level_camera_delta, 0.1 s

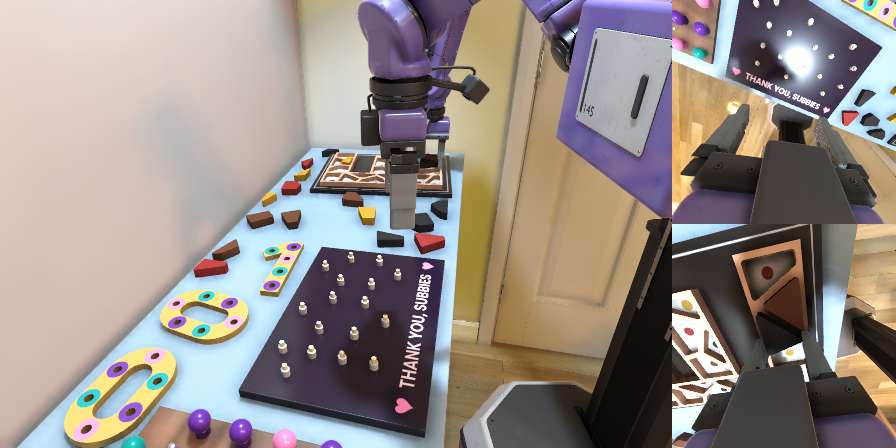R 234 433 1098, 0 100 1, 98 0 -20, 49. L 67 240 487, 0 100 0, 5 0 100, 94. Base. Camera 473, -3 49 87, 100 6 0

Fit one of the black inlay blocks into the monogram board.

R500500500500501500510 L500500500 B500500500
